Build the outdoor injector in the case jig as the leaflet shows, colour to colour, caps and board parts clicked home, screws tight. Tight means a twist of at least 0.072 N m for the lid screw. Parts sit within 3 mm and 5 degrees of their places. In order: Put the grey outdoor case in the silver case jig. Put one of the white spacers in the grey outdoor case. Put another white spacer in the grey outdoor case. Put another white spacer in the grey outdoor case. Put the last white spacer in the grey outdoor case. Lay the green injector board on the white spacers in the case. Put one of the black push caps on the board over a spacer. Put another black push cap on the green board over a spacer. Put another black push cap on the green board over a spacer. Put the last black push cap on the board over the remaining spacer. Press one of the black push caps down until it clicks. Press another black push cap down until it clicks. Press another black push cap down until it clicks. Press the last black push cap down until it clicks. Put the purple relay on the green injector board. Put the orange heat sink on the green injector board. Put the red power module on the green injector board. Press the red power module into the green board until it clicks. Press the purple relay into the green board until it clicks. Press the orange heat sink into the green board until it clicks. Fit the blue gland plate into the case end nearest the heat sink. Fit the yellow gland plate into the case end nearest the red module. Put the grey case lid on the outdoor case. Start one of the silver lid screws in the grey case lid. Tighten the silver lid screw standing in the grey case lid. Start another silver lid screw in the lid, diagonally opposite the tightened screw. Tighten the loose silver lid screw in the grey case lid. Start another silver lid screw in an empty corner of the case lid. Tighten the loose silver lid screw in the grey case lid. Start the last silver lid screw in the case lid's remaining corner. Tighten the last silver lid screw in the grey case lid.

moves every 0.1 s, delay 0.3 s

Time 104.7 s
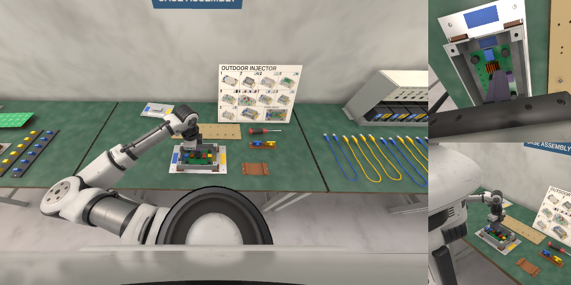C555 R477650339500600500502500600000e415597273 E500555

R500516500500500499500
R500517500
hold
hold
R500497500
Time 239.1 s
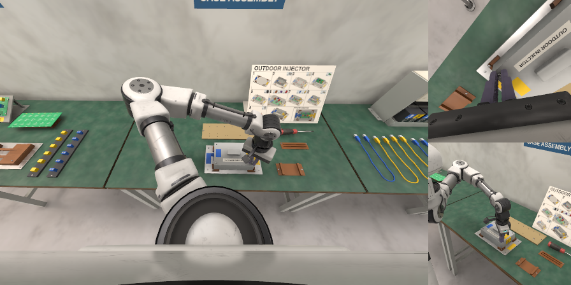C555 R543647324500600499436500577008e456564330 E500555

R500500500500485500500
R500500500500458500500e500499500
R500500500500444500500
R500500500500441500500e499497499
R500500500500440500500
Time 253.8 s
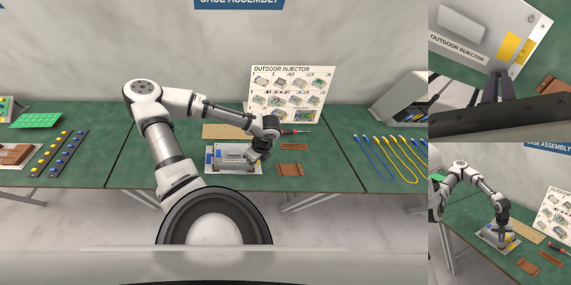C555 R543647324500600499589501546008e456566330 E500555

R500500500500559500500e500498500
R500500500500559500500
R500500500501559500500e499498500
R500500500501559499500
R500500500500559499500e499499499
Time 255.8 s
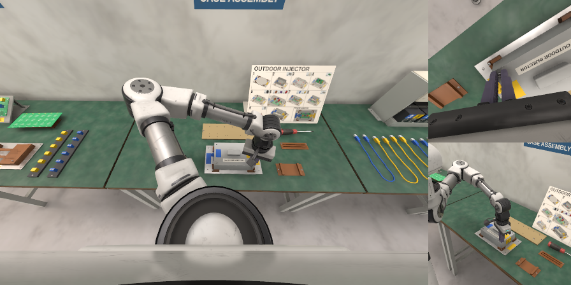C555 R543647324499600499415500553007e456565330 E500555

hold
R500500500500485500500
R500500500500458500500e500501500
R500500500500444500500
R500500500500441500500e501500500
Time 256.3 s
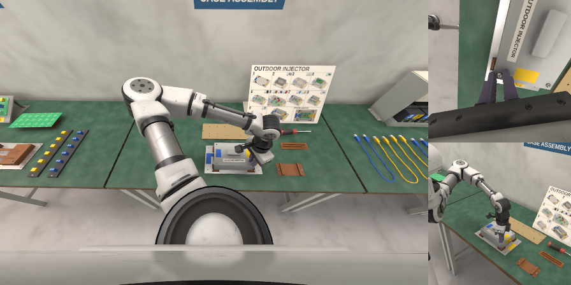C555 R543647324500600499442500582013e456565330 E500555

R500500500500441500500
R500500500499441500500e499498499
R500500500499441500500
R500499500500441501500
R500499499500441501500e501499501
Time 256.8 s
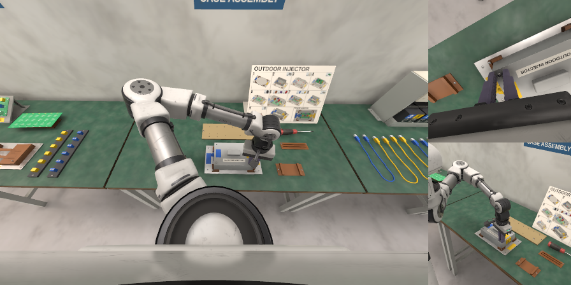C555 R543647324500600499400500502013e456565330 E500555

R500500500500441500500
R500501500500441500500e500498500
R500501500500441500500
R500500500500441500500e502499500
R500499500500441500500
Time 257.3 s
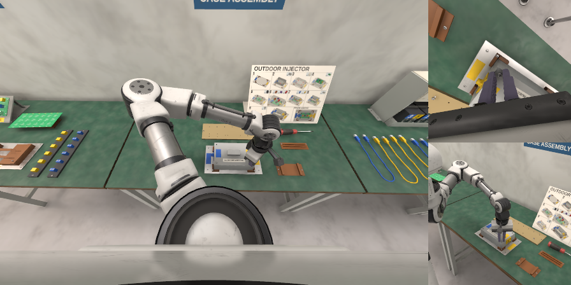C555 R543647324500600499448499414013e456565330 E500555

R500499500499441500500e499499499
R500500500499441500500
R500500500499441501500e502499501
R500500500500441501500
R500500500500441500500e501499500
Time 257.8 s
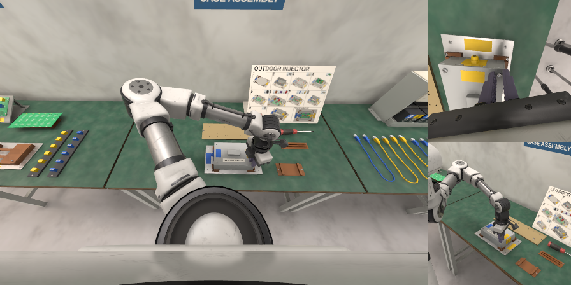C555 R543646324500600499557499418013e456565329 E500555

R500500500500441500500
R500500500500441500500e501499500
R500500500500441500500
R500500500500441500500e501500500
R500500500499444500486
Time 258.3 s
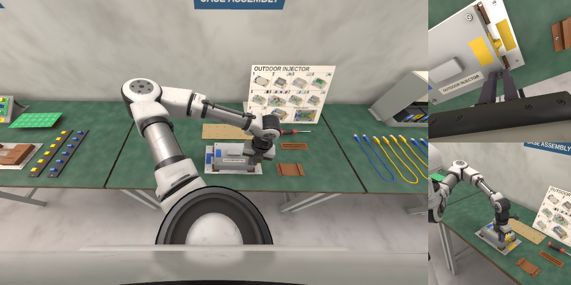C555 R543647324500600500600500498013e456565330 E500555

R500500500499460500500e501500500
R500500500500479500500
R500500500500492500500
hold
R500500500500500500500
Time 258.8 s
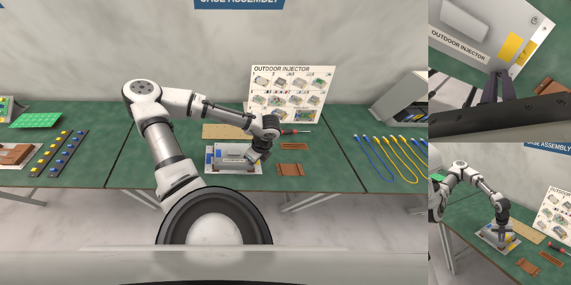C555 R543647324500600499572501570007e456565330 E500555

hold
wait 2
R500500500500523500500
R500500500500546500500e501498500
R500500500500558500500
R500500500500559499500e500498499
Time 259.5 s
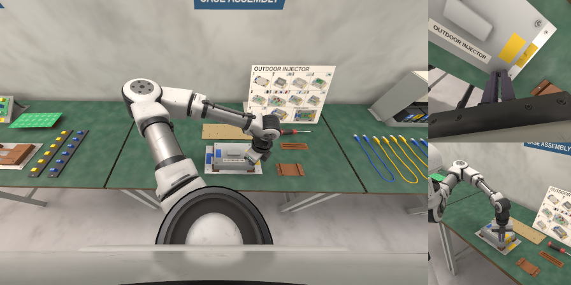C555 R543647324500600499578501563007e456566330 E500555

R500500500500559499500
R500500500501559499500e499499499
R500500500501559500500
R500500500500559500500e500498500
R500500500500559500500
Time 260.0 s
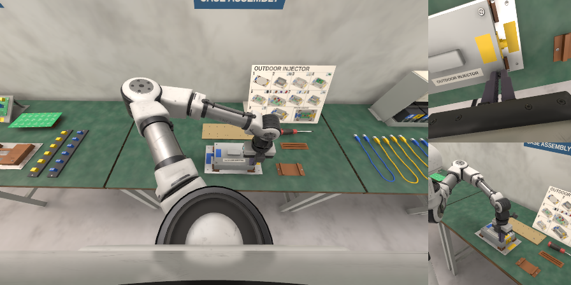C555 R543647324500600499597500475007e456565329 E500555

R500500500500559500500e499499500
R500500500500559500500
R500500500500559500500e501499501
R500500500500559499500
R501500500500559499500e500499500
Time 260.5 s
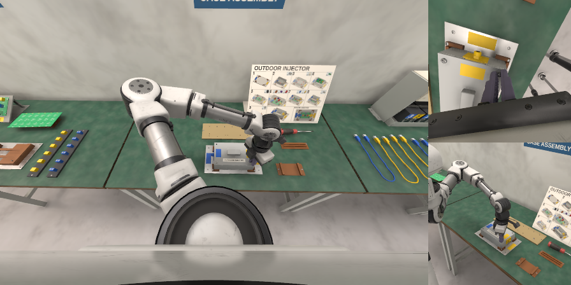C555 R543646324500600499527499404007e456565329 E500555

R501500499500560499500
R501500499500560500500e502499501
R500500499500559499500
R500500499500559499500e499498499
R500500500500559500500
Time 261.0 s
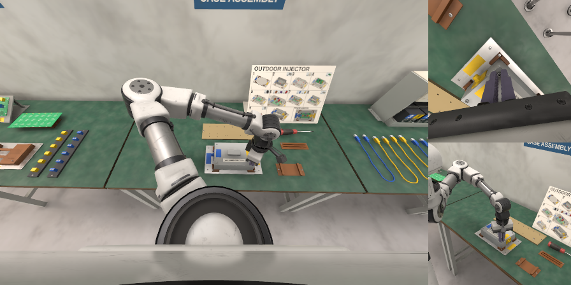C555 R543647324500600499430499428007e456565330 E500555

R500500499500559500500e500497500
R500500500500560500500
R500500500500560499500e500500500
R500500500500560499500
R500500500500556499511e498499499
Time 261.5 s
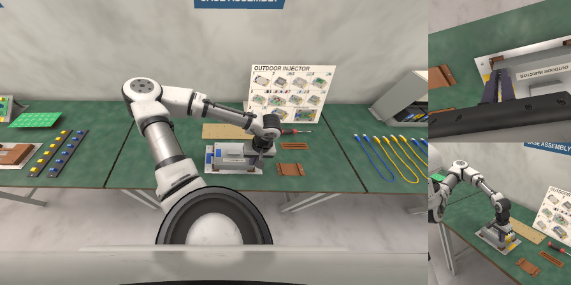C555 R543646324500600499403500524007e456564330 E500555

R500500500501540500500
R500500500501522500500
R500500500500509500500
hold
hold
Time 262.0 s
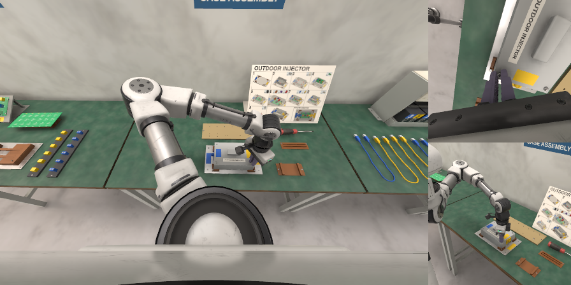C555 R543646324499600500457500590007e456564330 E500555

hold
hold
hold
R500492500
R500484501500498500500
R503484507500487500500e502490499
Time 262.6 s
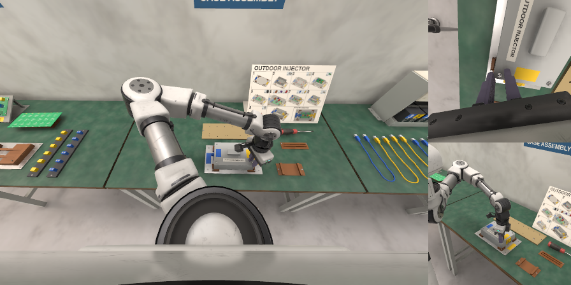C555 R544646324500600499461500592018e456565330 E500555

R508490515500474500500e507493503
R513496523500461500500e511495506
R515499529500453500500e515499508
R516500531500450500500e517500509
R517500531500450500500e517500509
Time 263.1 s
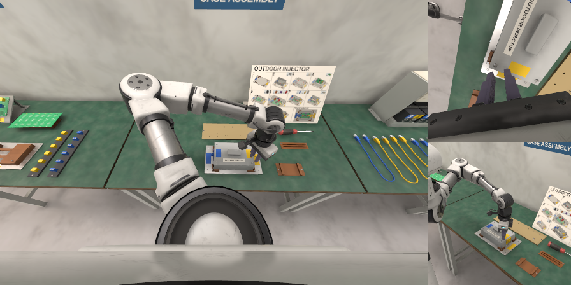C555 R547641331500600499427500568018e458561330 E500555

R517500531500449500500e517498508
R517500531500449500500e519499508
R516499531501449500500e518498507
R516501531501450500500e518499507
R515505529500450500500e519501507
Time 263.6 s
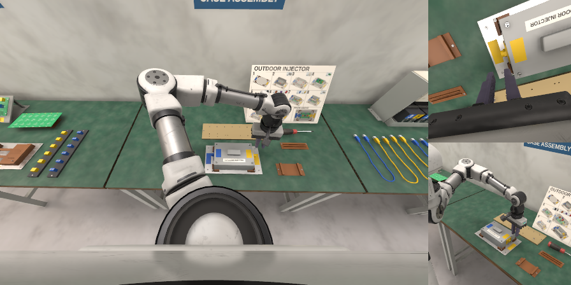C555 R555641346500600499400500493018e468561335 E500555

R515511527500449500500e521505508
R514517526500449500500e521508508
R513520525500449500500e519510507
R513521524500449500500e521512507
R513521523500451500500e520512506
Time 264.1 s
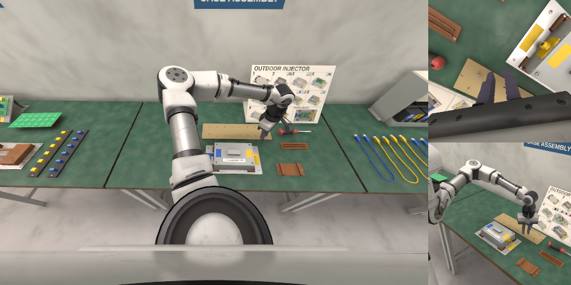C555 R563647362499600499451499413018e478563338 E500555

R511518520500462500500e518511505
R508514516500474500500e515510504
R504508509500487500500
R502503504501495500500
hold
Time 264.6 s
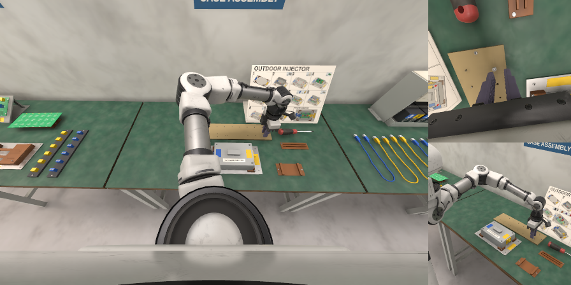C555 R569655371499600499514499401018e488569341 E500555

hold
R499506499
R499512499500501500489
R500511500
R500505500
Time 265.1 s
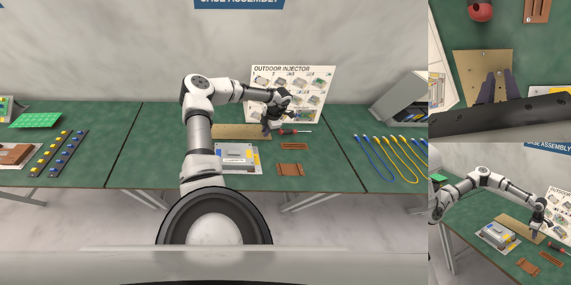C555 R569656372499600500518500402018e489570342 E500555

R500501500
R500501500500500500497
R500501500
hold
hold
hold
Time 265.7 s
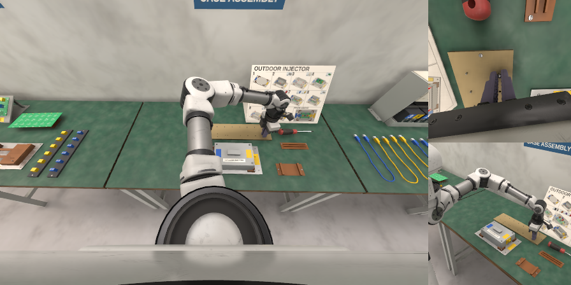C555 R569659372499600500517500402008e489572342 E500555

R500492500
R498484499500497500500
R488480495500486500500e487483496
R475482491500472500500e474478492
R462481488500458500500e464475488
R455478485500450500500e458473483
R452476483500446500500e456469478
R452477482499445500500e456473475
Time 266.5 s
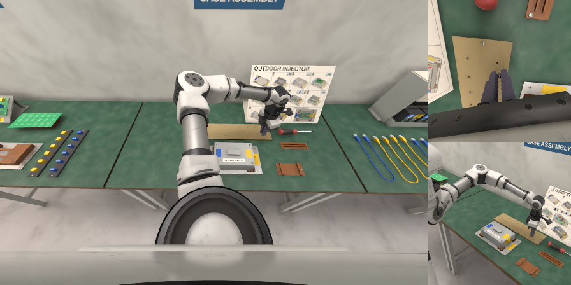C555 R562652370499600500543500410008e480563339 E500555

R451480483499445500500e454485474
R450484483499445500500e451497472
R448491482499445501500e452501470
R448497481499446501500
R448500481499446500500e457503464
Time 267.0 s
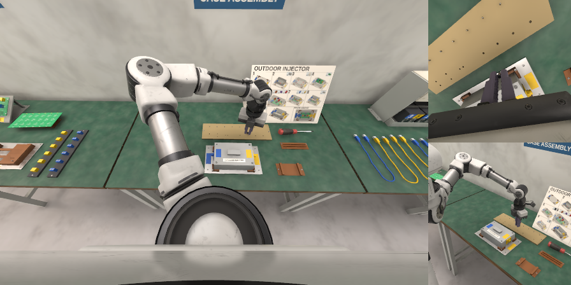C555 R537640361500600500599500483008e456553326 E500555

R449502482500447500500e459505462
R457508485499458500500e469504468
R469513489499472500500
R483510494500486501500
R494504498500495501500
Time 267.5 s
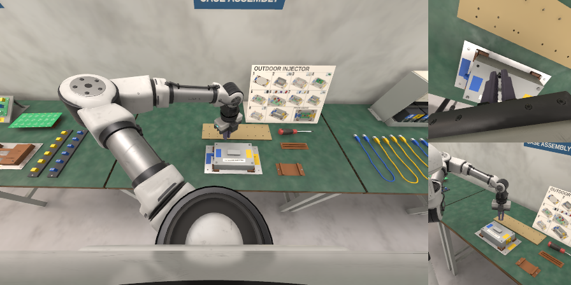C555 R511639352500600500571500570008e435554308 E500555

hold
hold
hold
R500503500
R499506501
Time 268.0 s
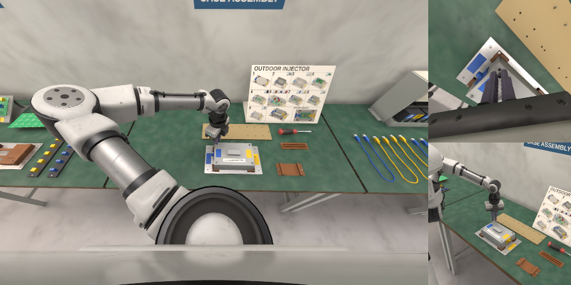C555 R505642350499600499557501582008e432554306 E500555

R499509501
R500509501
R500506500
hold
hold
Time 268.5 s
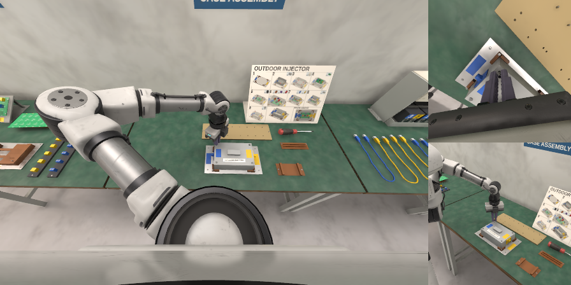C555 R505645350499600499557501582008e432556306 E500555

hold
R500502500500507500500
R500503500500515500500
R500502500500526499500e498503499
R500501500500536499500
R500501500500547500500e499504500
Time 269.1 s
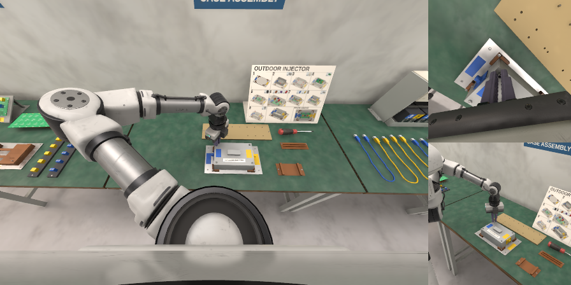C555 R505646350499600499562501578008e432557307 E500555

R500501500500555500500
R500501500500558500500e498506500
R500501500500559500500e498505500
R500501500500559500500e499503500
R500501500500559499500
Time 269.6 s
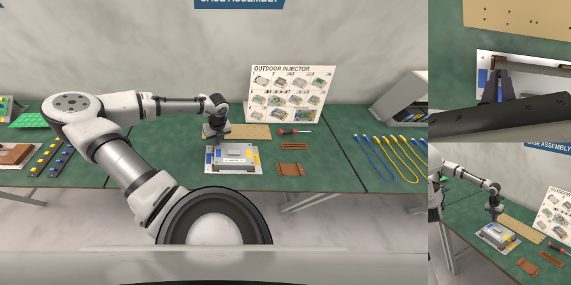C555 R505646350500600499599500513008e431560306 E500555

R500501500500559499500e498505499
R499501500500559500500
R499502500500559500500e500503501
R499502500500558500500
R499502500500558500500e498503499
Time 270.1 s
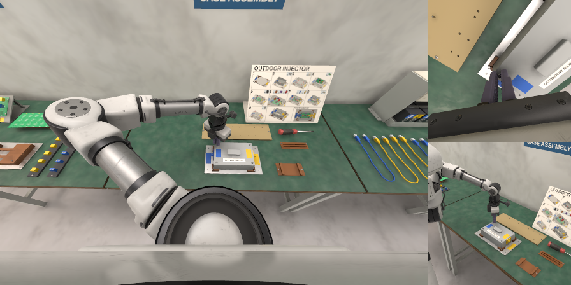C555 R505647350500600499561499421008e430562306 E500555

R499502500500559500500
R499502501500559500500e499503500
R499502501500559500500
R499502501500559500500e499503500
R499502500500559499500
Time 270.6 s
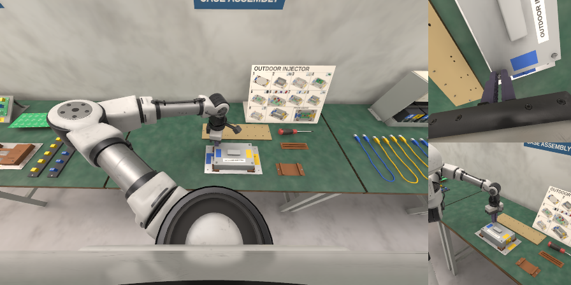C555 R505647350500600499462499407008e430564306 E500555

R499502501500558499500e499502499
R499502501500558500500
R500502501500559500500e499502500
R500502501500556500506
R500502501500540499500
